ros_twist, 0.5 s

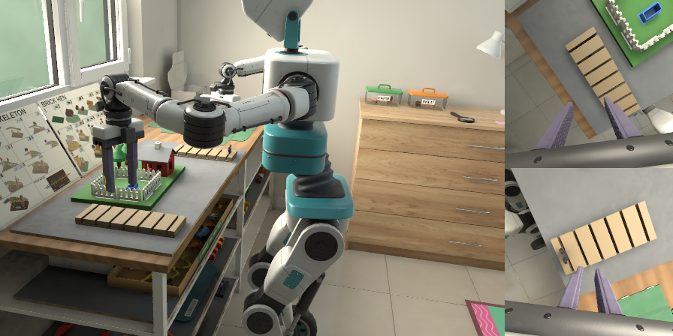R 316 -456 101, 4 4 -100, 78 -63 0, 24. L 500 299 159, 0 0 -100, -53 -85 0, 62. Base. Camera 110 1440 641, 4 -94 -34, -100 -6 5

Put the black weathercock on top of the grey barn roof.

right_twist: {linear: {x: -0.061, y: 0.096, z: -0.016}, angular: {x: -0.09, y: 0.03, z: 0.87}}
right_gripper: {position: 0.024}
left_twist: {linear: {x: 0.000, y: 0.000, z: 0.000}, angular: {x: 0.00, y: 0.00, z: 0.00}}
left_gripper: {position: 0.062}
cmd_vel: {linear: {x: 0.000, y: 0.000}, angular: {z: 0.000}}
